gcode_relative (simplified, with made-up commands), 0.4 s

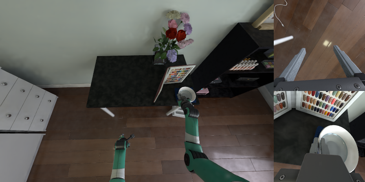R 358 -479 796, 61 -45 -65, -34 -89 30, 7. L 262 77 598, 8 -6 -99, -98 -20 -7, 80. Camera 254 -28 1503, 38 -19 -90, -45 -89 0

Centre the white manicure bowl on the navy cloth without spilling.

T1 G91 G1 X6.7 Y-18.1 Z-12.1 A0.0 B0.0 C-1.2 S0.0
